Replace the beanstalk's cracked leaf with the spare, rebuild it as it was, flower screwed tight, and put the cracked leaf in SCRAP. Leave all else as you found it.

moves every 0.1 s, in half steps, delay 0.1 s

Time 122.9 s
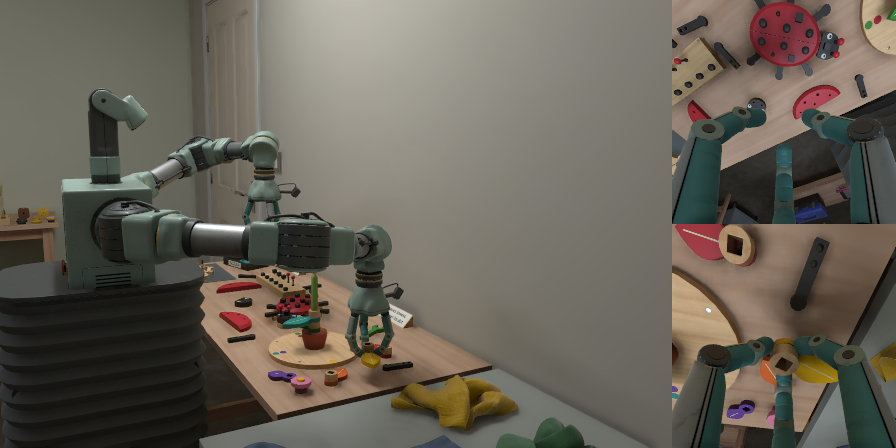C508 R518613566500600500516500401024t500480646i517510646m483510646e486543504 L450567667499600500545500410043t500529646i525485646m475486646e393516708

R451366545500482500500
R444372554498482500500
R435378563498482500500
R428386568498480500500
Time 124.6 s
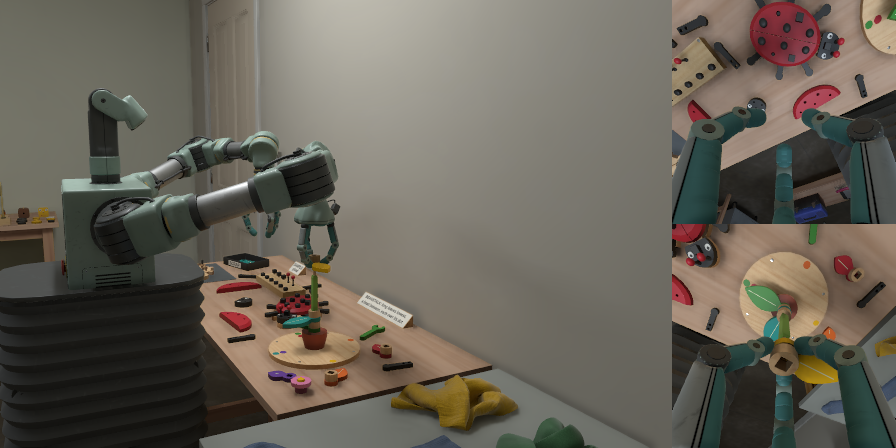C508 R488572596500600499546500411024t500480646i517510646m483510646e486517526 L449568667499600500545500410043t500529646i525485646m475486646e393516708

R498512498502494500500t500514494i481490490m518492491
R498522498
R498530498500496500500
R498534498
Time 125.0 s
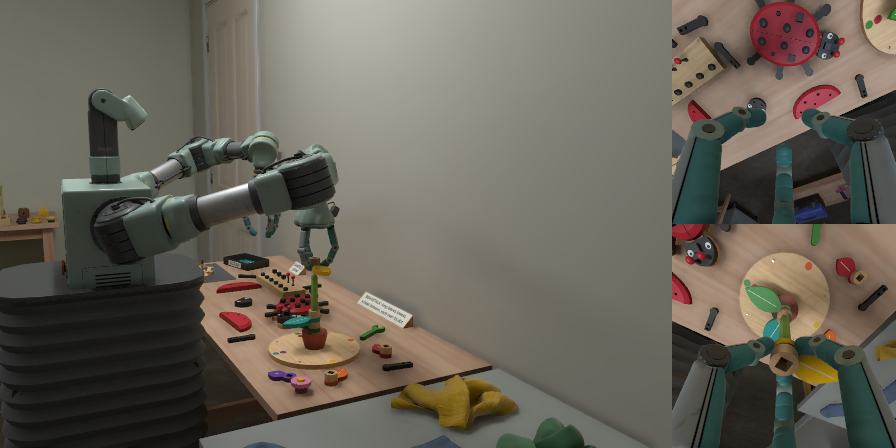C508 R488574596500600500548500412024t500480646i517511646m483510646e486518526 L449568667499600500545500410043t500529646i525485646m475486646e393516708

R498536498
R498536500
R496538498t500512494i482490490m517491491
R498548500
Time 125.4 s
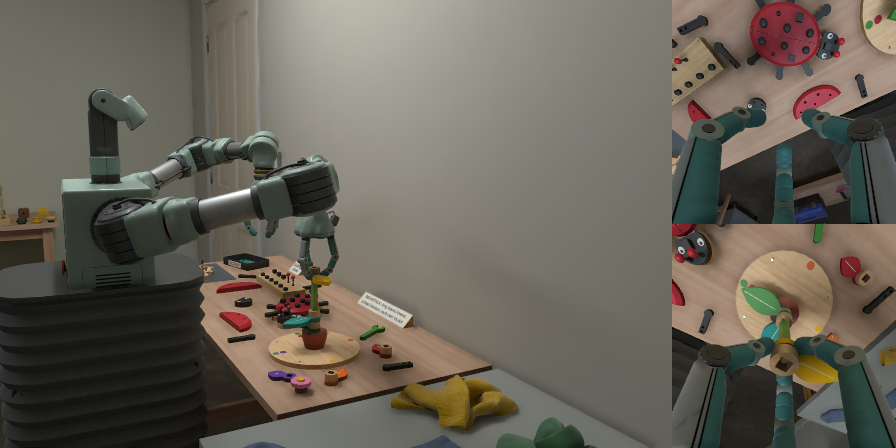C508 R488581596500600500548500412024t500480646i517511646m483510646e487522526 L449568667499600500545500410043t500529646i525485646m475486646e393516708

R498558498
R498570498
R498572498
R498562498t500513494i481490489m518491490
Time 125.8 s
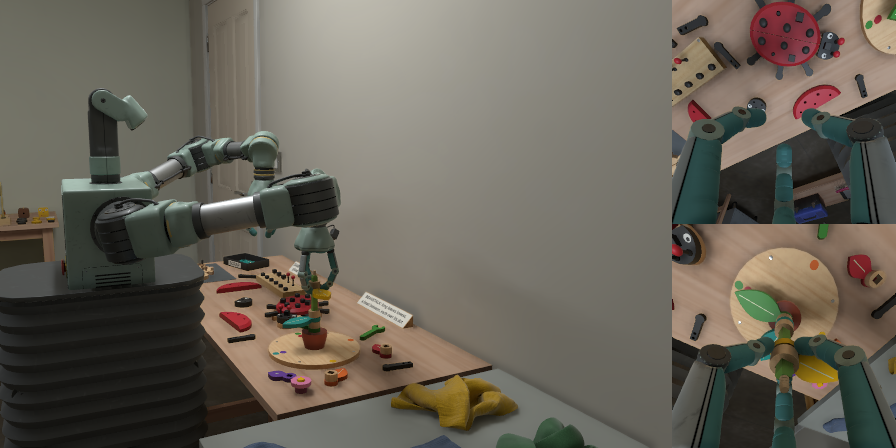C508 R488591596500600500548500412024t500480646i517511646m483510646e488528526 L449568667499600500545500410043t500529646i525485646m475486646e393516708

R498548500
R498534500
R496526500t500510496i485492493m514493493
Rt500503499i495497498m505498498
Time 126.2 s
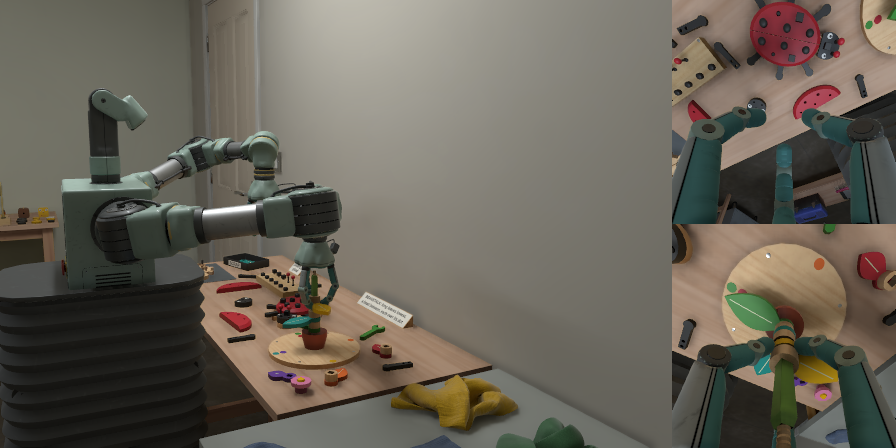C508 R488598596500600500548500412024t500480646i517511646m483510646e489532526 L449568667499600500545500410043t500529646i525485646m475486646e393516708

Rt500499500i501500500m499500500
Rt500498500i502501500m498501500
Rt500497500i503502500m498501500
Rt500496500i503502500m497502500
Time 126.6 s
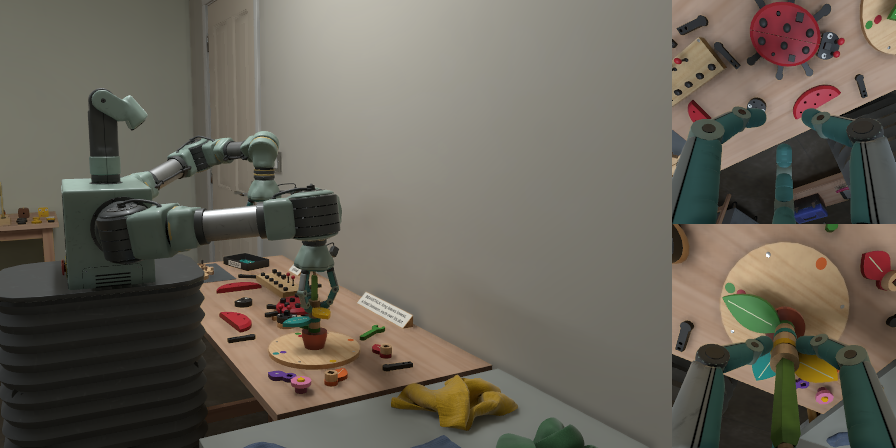C508 R488599596500600500548500412028t500478646i519512646m481511646e489533526 L449568667499600500545500410043t500529646i525485646m475486646e393516708

Rt500493500i506503500m494504500
Rm494503500
hold
hold
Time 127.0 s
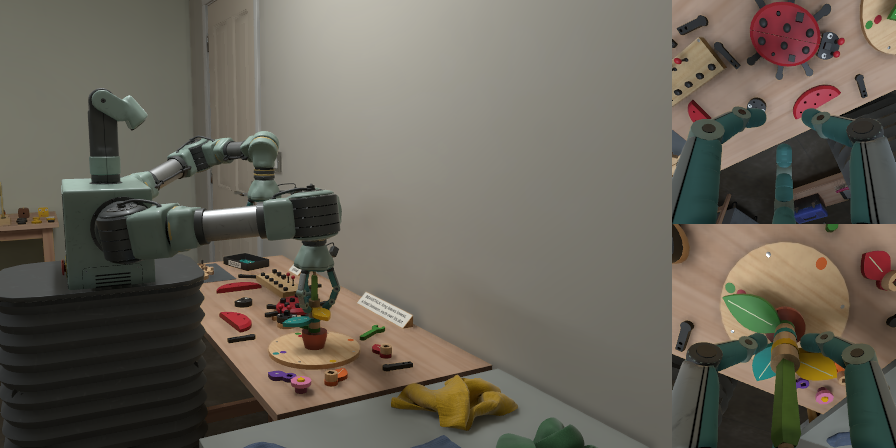C508 R488599596500600500548500412041t500471646i524515646m476514646e489533526 L449568667499600500545500410043t500529646i525485646m475486646e393516708

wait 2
R498476498
R498454498
R500428500
R498416500
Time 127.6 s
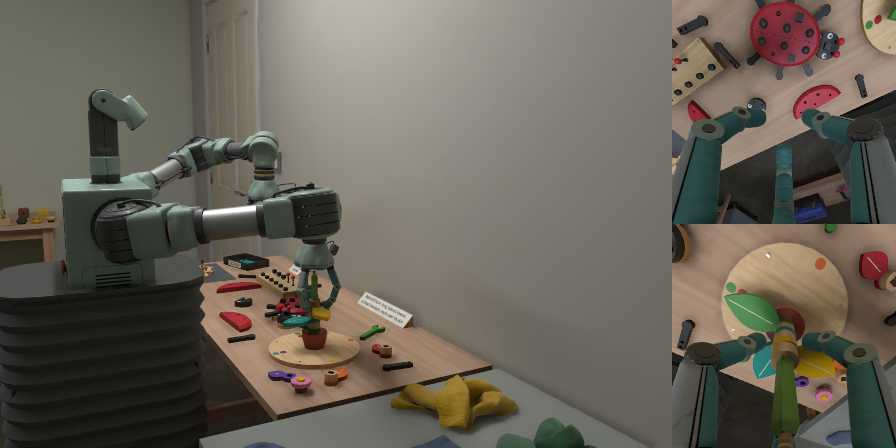C508 R488597596500600500548500412043t500471646i525515646m475515646e489532526 L450568667499600500545500410043t500529646i525485646m475486646e393516708

R498408500
R498406498
R499402494
R502402484500498500500i500499500
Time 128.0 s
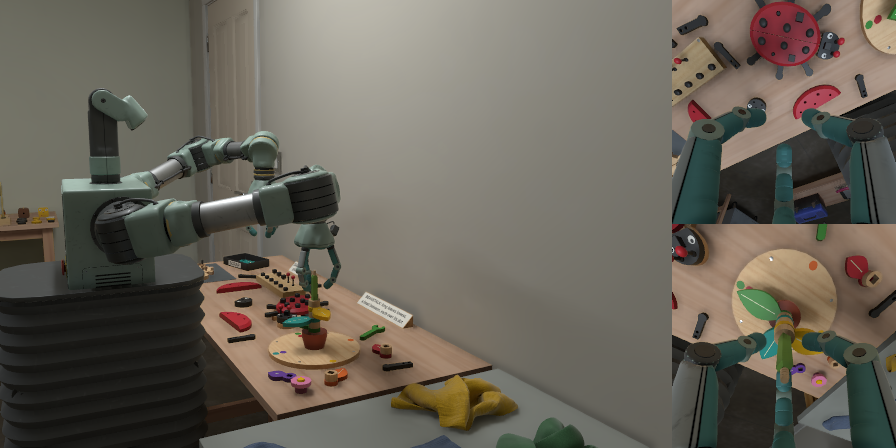C508 R488584596500600500548500412043t500471646i525515646m474515646e488524526 L449568667499600500545500410043t500529646i525485646m475486646e393516708

R509414455500496500500t500503500i496497499m505497499
R517438421500494500500t500499500i501500500m499500500
R522478392500494500500t500503500i496498499m504498499
R526516374500494500500t500499501i501501501m499501501
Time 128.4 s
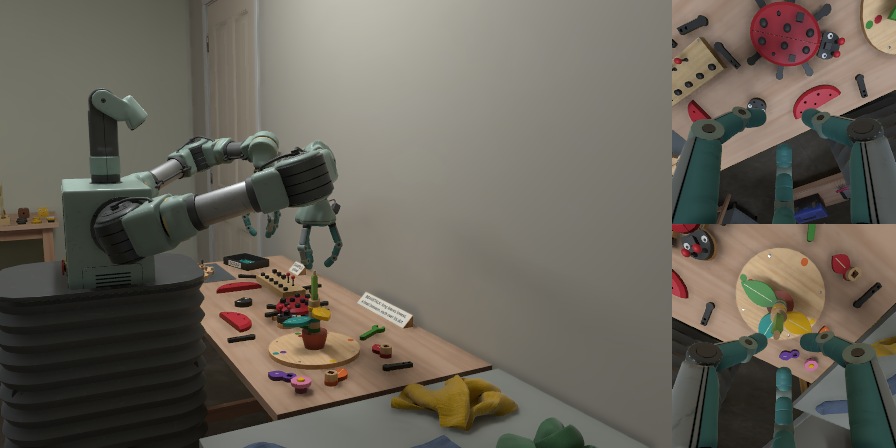C508 R489571591500600500550500413039t500472646i524514646m477513646e485516521 L449568668499600500545500410043t500529646i525485646m475486646e393516708

R529550370500494500500
R528572374500494500500
R525588384498494500500
R522600396498492500500
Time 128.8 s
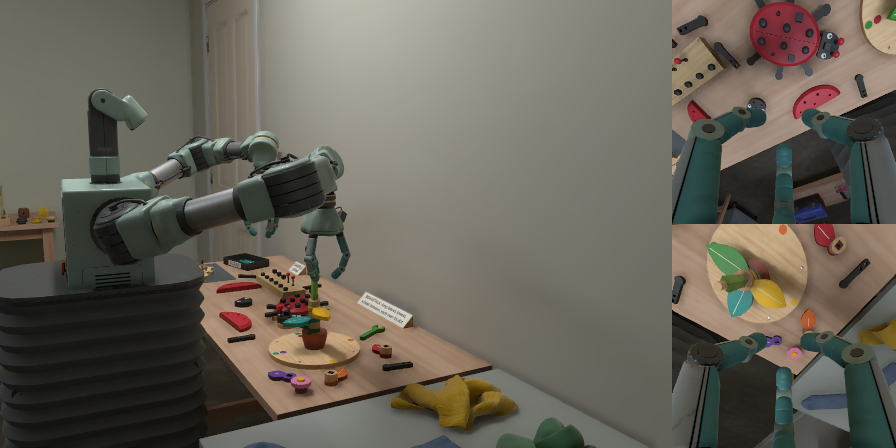C508 R494576572500600500553500415040t500471647i524514647m476514647e481520503 L449567667499600500545500410043t500529646i525485646m475486646e393516708

R519612407
R515622419500492500500
R512630433500494500500
R508632449500494500500
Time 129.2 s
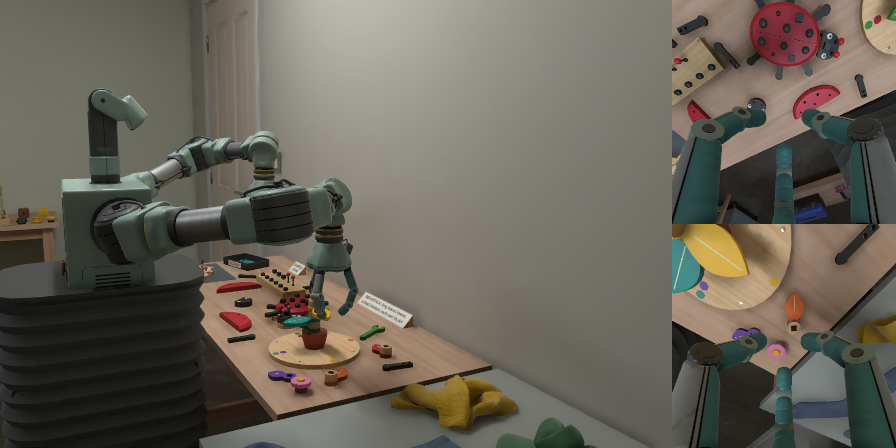C508 R497592557500600500556500417041t500471647i524514647m476514647e478530489 L449567667499600500545500410043t500529646i525485646m475486646e393516708

R504620466500494500500
R502600480500494500500
R499566490
R498534496
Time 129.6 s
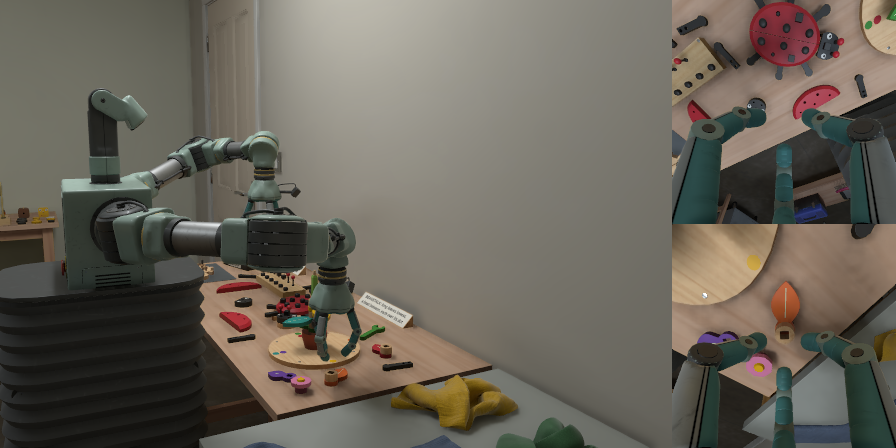C508 R499612550499600500558500419041t500471647i524514647m476514647e476540485 L450567667499600500545500410043t500529646i525485646m475486646e393516708

hold
R498500500500500498500
hold
hold
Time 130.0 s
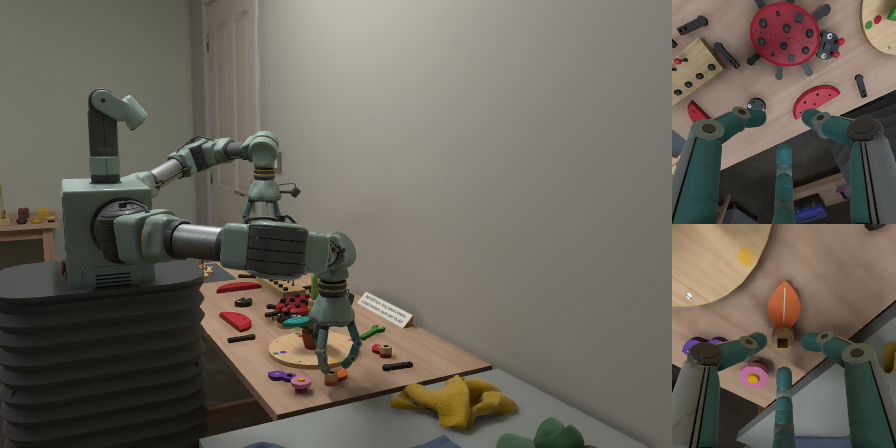C508 R499616550499600500559500419041t500471647i524514647m476514647e476542485 L450567667499600500545500410043t500529646i525485646m475486646e393516708

R496514502500504500500
R496530504500508500500
R496544504500508500500
R496546504500506500500
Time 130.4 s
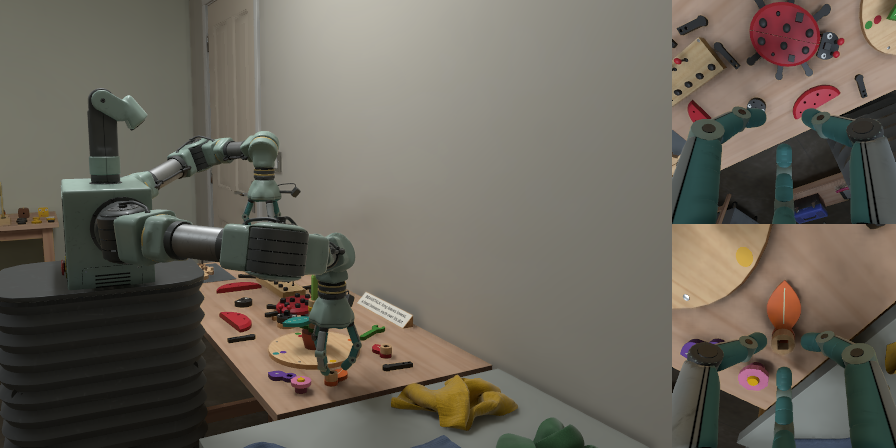C508 R499619550500600500557500418041t500471647i524514647m476514647e477544485 L450567667499600500545500410043t500529646i525485646m475486646e393516708

R496538502
R496526500
R498514500
R498504500
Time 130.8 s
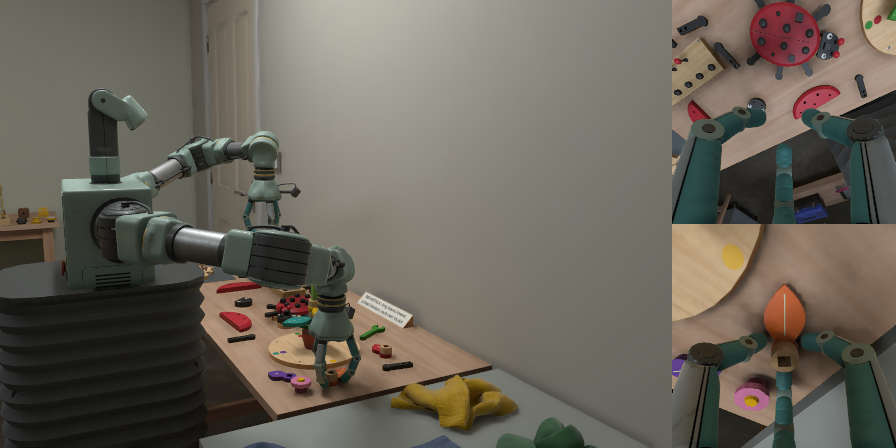C508 R499625550499600500556500417041t500471647i524514647m476514647e477546486 L450568667499600500545500410043t500529646i525485646m475486646e393516708

Ri501500500
Rt500505500i497498500m504498500
Rt500506500i496497500m504497500
hold
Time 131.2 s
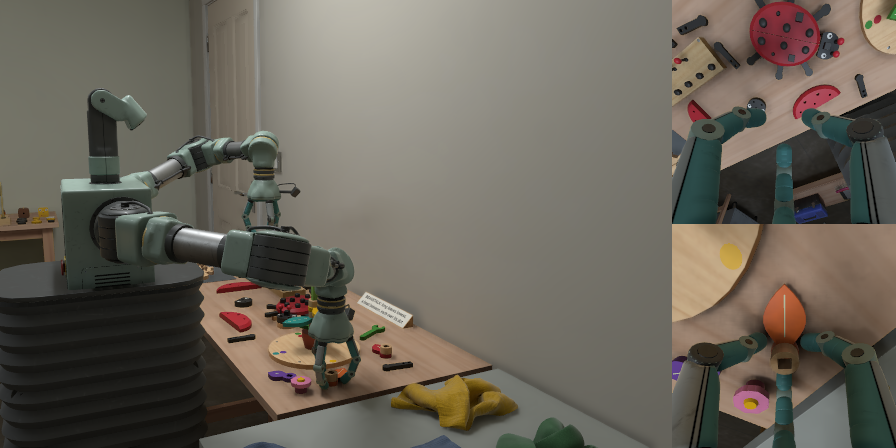C508 R499625550500600500556500417040t500472647i524514647m476514647e477546486 L449567667499600500545500410043t500529646i525485646m475486646e393516708

Rt500506500i496497500m505497500
Rt500506500i496497500m505497500
Ri496498500
Rt500505498i495497498m505497498
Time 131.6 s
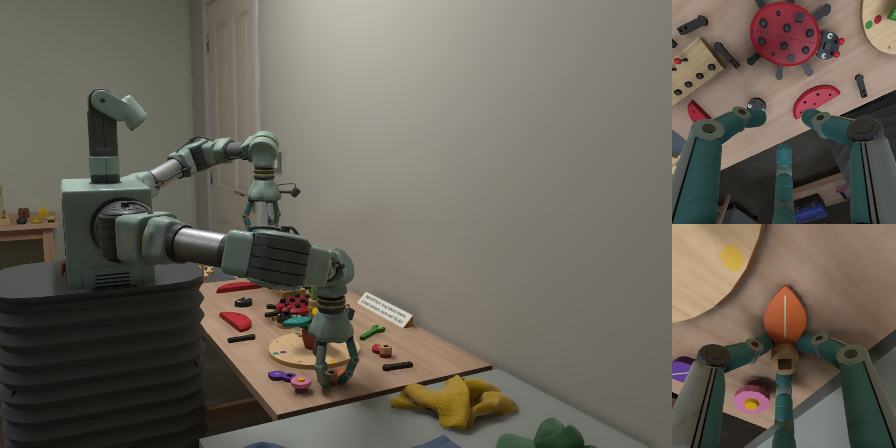C508 R499625550500600500556500417028t500479647i519511647m481511647e477546486 L449568667499600500545500410043t500529646i525485646m475486646e393516708

Rt500508496i490494495m510494495
Rt500507496i491495495
Ri491495495
Rt500509496i488494494m512494494
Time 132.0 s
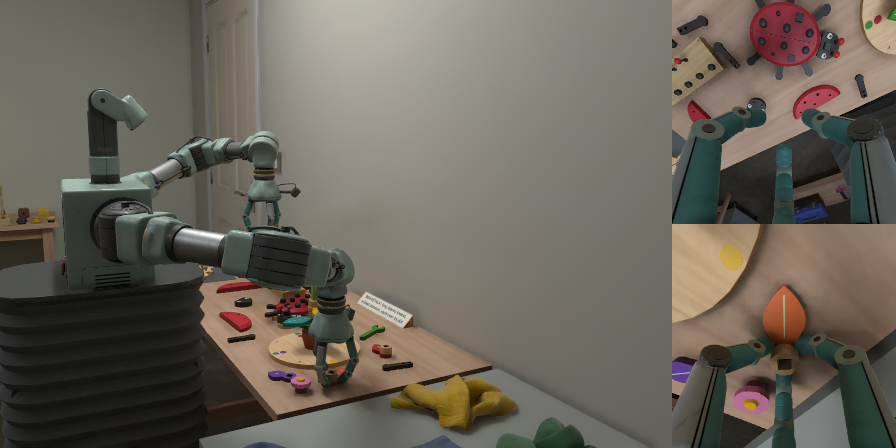C508 R499625550500600500556500417025t500480646i518510646m482510646e477546486 L450568667499600500545500410043t500529646i525485646m475486646e393516708

Rt500512495i485492493m514492493
Rt500513494i484491492m516491491
Ri483491491m516491491
hold
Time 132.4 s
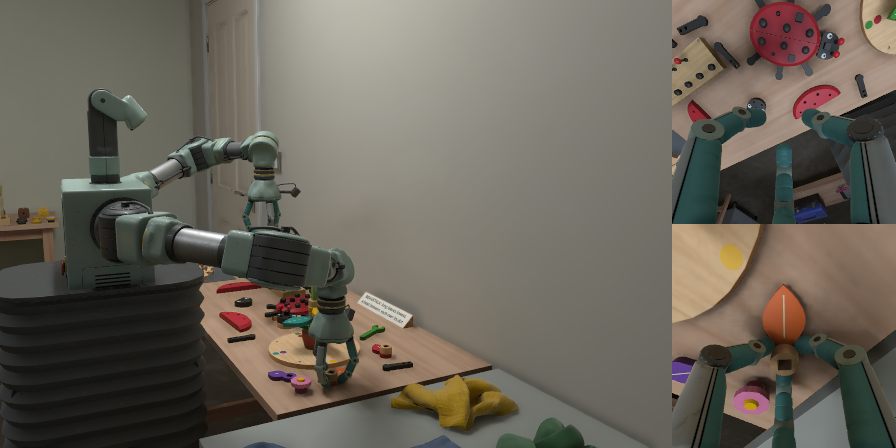C508 R499626550500600500556500417024t500481646i518510646m483510646e477546486 L449568667499600500545500410043t500529646i525485646m475486646e393516708

R498496498t500513494
R498474500500504500500i483490491m517491491
R498448502500508500500
R495408511500516500500
R492380521498524500500
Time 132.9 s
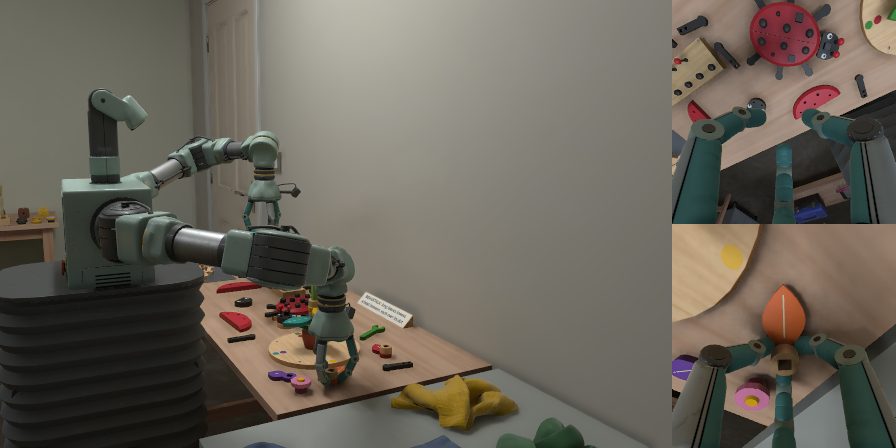C508 R499623550499600500555500416024t500481646i518510646m483510646e477545486 L450568667499600500545500410043t500529646i525485646m475486646e393516708

R488364537498528500500
R486360553498532500500
R482366568500532500500
R479372580500532500500
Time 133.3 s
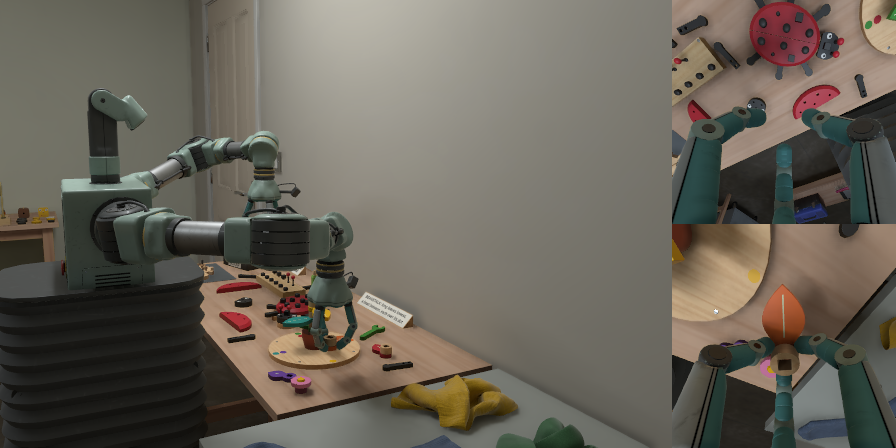C508 R498605554500600500543500410024t500481646i518510646m483510646e478537488 L449567667499600500545500410043t500529646i525485646m475486646e393516708

R476380590500532500500
R473388600500532500500
R472396609500534500500
R469406615500534500500
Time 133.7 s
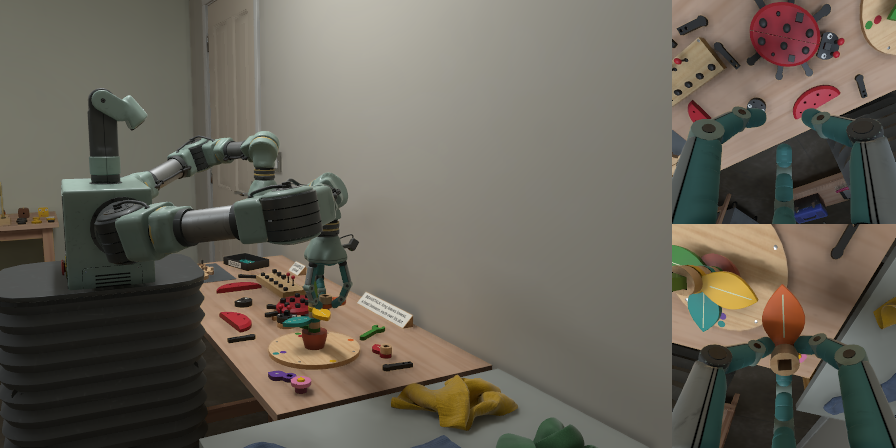C508 R494584570500600500524500403024t500481646i518510646m483510646e483525502 L450568667499600500545500410043t500529646i525485646m475486646e393516708

R468420621500532500500
R468436621500532500500
R472466604500530500500
R479492578500530500500
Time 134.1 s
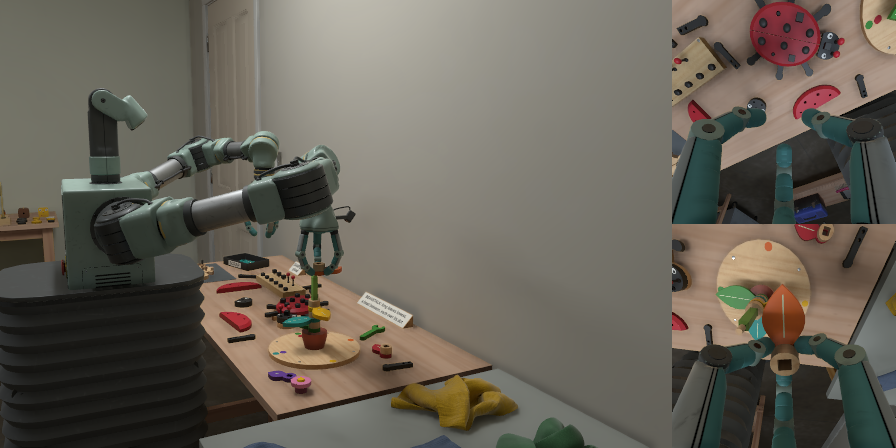C508 R490573586500600500509500400024t500481646i518510646m483510646e485520516 L449568667499600500545500410043t500529646i525485646m475486646e393516708

R487506545
hold
Ri482491491
R498500500502502500500
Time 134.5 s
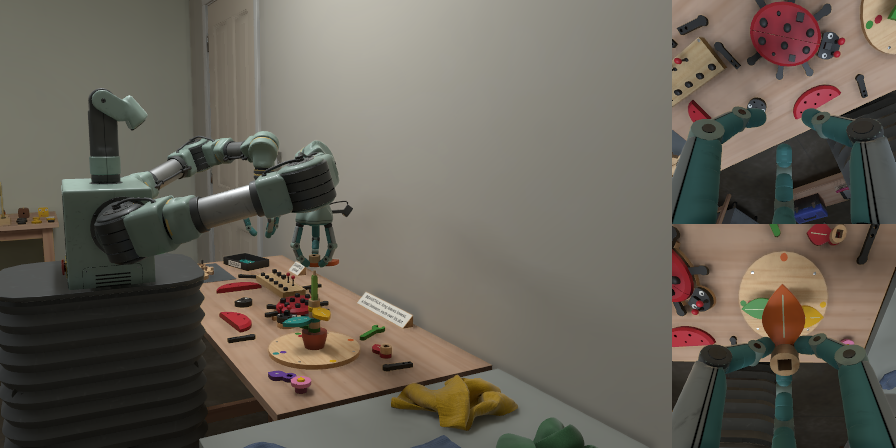C508 R488572596500600499496499400024t500481646i518510646m483510646e486519526 L449568668499600500545500410043t500529646i525485646m475486646e393516708

hold
hold
hold
R498504498500502500500
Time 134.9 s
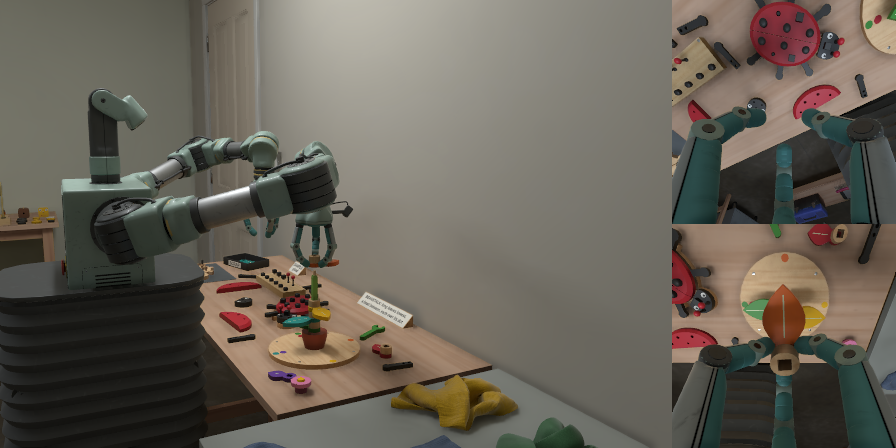C508 R488572596499600500495500400024t500481646i518510646m483510646e487520526 L449568667499600500545500410043t500529646i525485646m475486646e393516708

R498512498500506500500
R496522498
R496530498
R498534498
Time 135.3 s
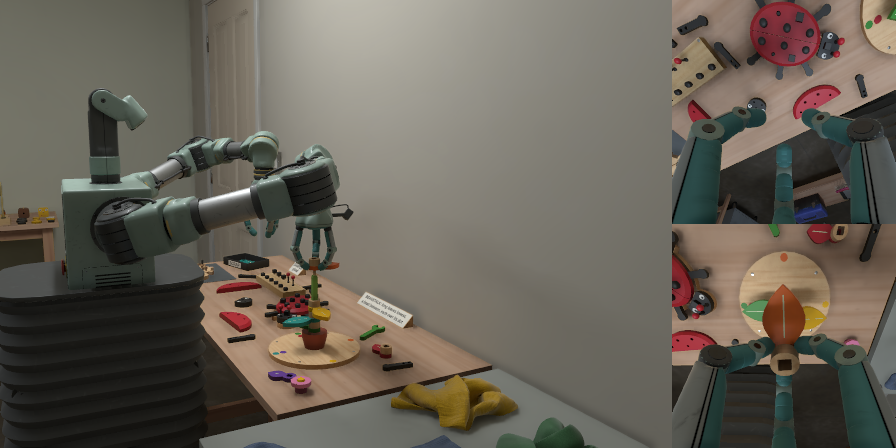C508 R488575596499600500493500400024t500481646i518510646m483510646e487521526 L449568667499600500545500410043t500529646i525485646m475486646e393516708

R498536498
R498536498
R498538498
R498548498
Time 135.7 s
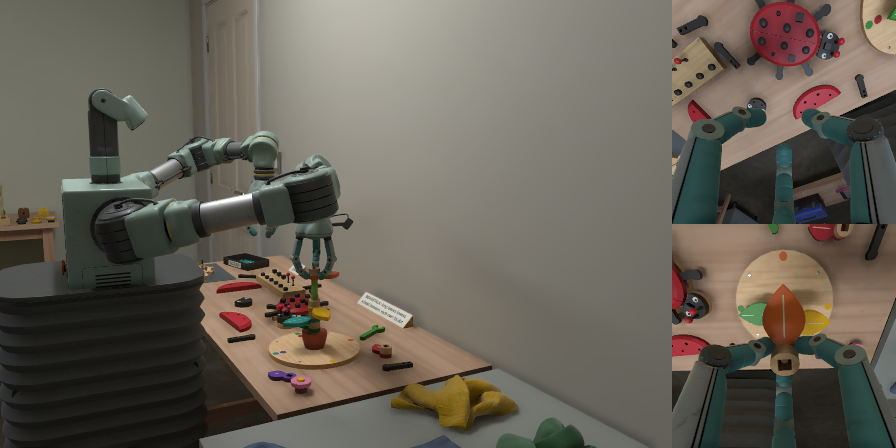C508 R488580596499600500493500400024t500481646i518510646m483510646e488525526 L449568667499600500545500410043t500529646i525485646m475486646e393516708

R498556500
R498554500
R498544500
R498532498
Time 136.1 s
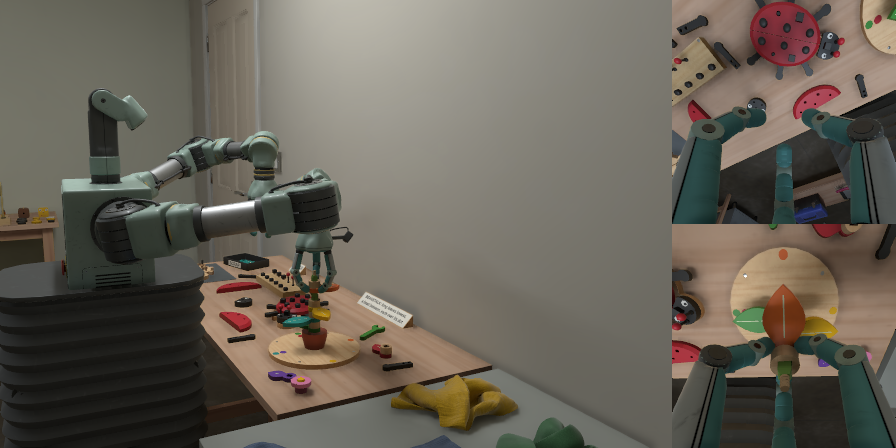C508 R488590596499600500493500400024t500481646i518510646m483510646e489531526 L449568667499600500545500410043t500529646i525485646m475486646e393516708

R498524498t500510496i486493493m513493494
Rt500503499i495498498m504498498
Rt500499500i501500500m499500500
Rt500498500i502501500m498501500
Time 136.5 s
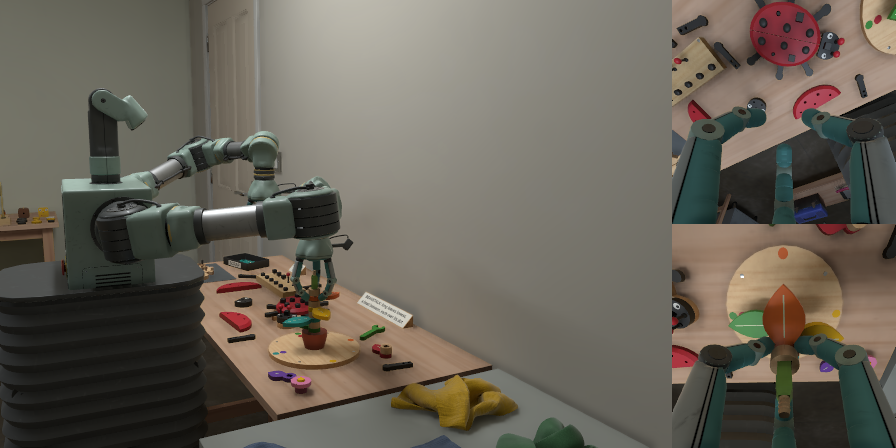C508 R488593596499600500493500400025t500480646i518510646m482510646e489533526 L449568667499600500545500410043t500529646i525485646m475486646e393516708

Rt500497500i503501500m498501500
Rt500496500i503502500m497502500
Rt500493500i506504500m494503500
Ri504503500m495503500
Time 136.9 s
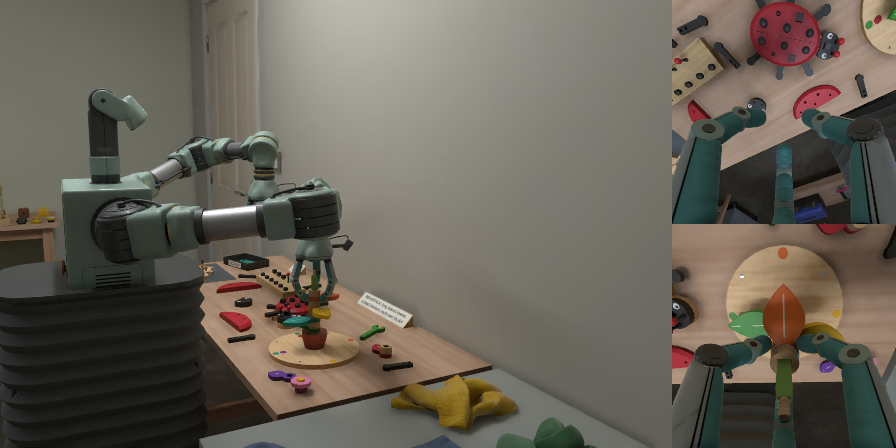C508 R488593596499600500493500400032t500476646i522512646m479512646e489533526 L449568667499600500545500410043t500529646i525485646m475486646e393516708

hold
Rt500498500
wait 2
R498478500
R498454500m499501500
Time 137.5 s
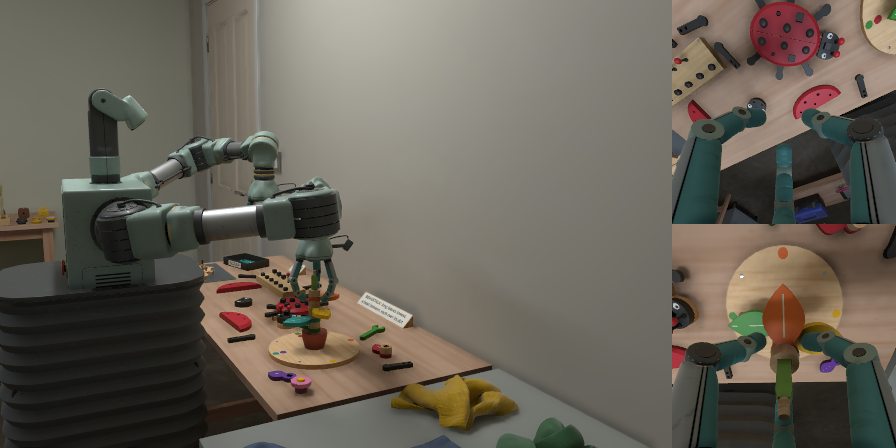C508 R488593596499600500493500400042t500471646i525514646m475514646e489533526 L449568667499600500545500410043t500529646i525485646m475486646e393516708

R498430500
R498416498
R498408498500504500500
R504404496500508500500i501500500
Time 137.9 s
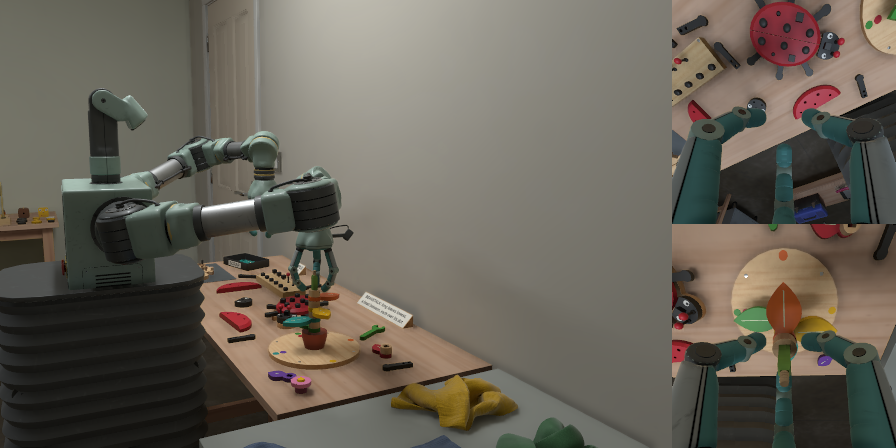C508 R488585596499600500493500400043t500471646i525514646m474515646e488528526 L449568667499600500545500410043t500529646i525485646m475486646e393516708

R527416493500516500500t500503499i496498499m504498499
R555436490500522500500t500501500i500500501m501499500
R586476484500528500500t500503499i497498499m503498499
R609514480500530500500t500499501i501501501m499501501
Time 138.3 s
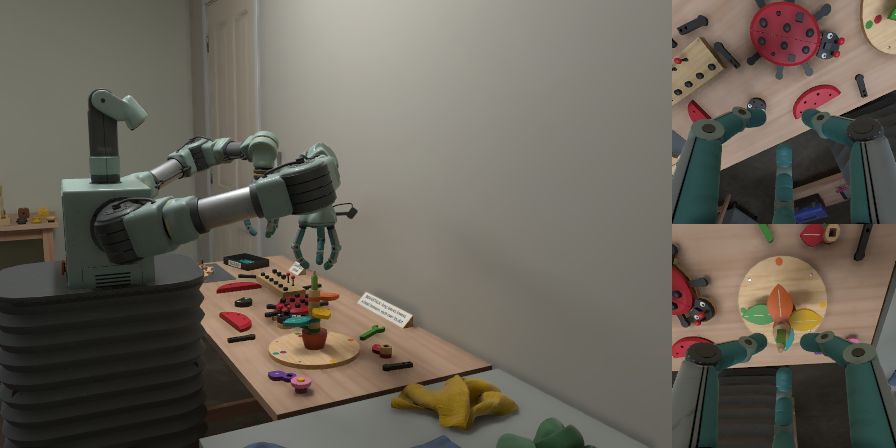C508 R491572596499600500486500401039t500472646i523514646m476514646e486520525 L449567668499600500545500410043t500529646i525485646m475486646e393516708

R617548477500530498500m499500501
R617572477500530498500
R607590478498530498500
R599602479498530498500
